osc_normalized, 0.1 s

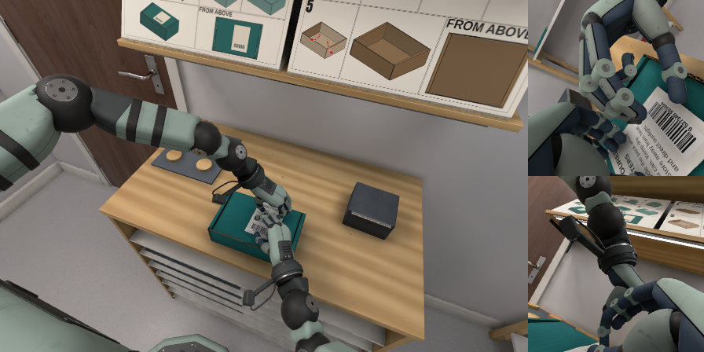R 434 -132 100, 49 70 -52, 66 9 74, 27, tips 13 19 105, 20 59 106, 5 59 105, -9 34 55. L 500 -139 78, 12 -1 -99, -2 100 -1, 34, tips 13 -16 104, 18 -61 105, 4 -62 105, -10 -63 102. Base. Camera 139 -248 645, 62 23 -75, 37 -93 2

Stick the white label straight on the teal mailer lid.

[-0.004, -0.006, 0.003, 0.000, 0.000, 0.000, 0.32, 0.000, 0.000, 0.000, 0.000, 0.000, 0.000, 0.000, 0.000, 0.000, 0.000, 0.000, 0.000, 0.000, 0.000, 0.000, 0.000, 0.000, 0.000, 0.00, 0.000, 0.000, 0.000, 0.000, 0.000, 0.000, 0.000, 0.000, 0.000, 0.000, 0.000, 0.000, 0.000, 0.000, 0.000]
